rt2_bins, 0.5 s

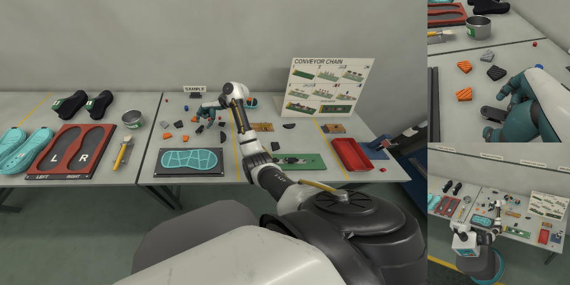R 554 -155 73, -27 45 -85, 84 54 2, 29, tips 15 16 125, 15 77 126, 6 43 74, -10 40 66, -21 39 59. Base. Camera 84 -29 601, 53 -21 -82, -35 -94 1

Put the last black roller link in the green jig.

0 138 138 109 128 127 138 176 128 128 128 128 128 128 128 128 128 128 128 128 128 128 128 128 128 128
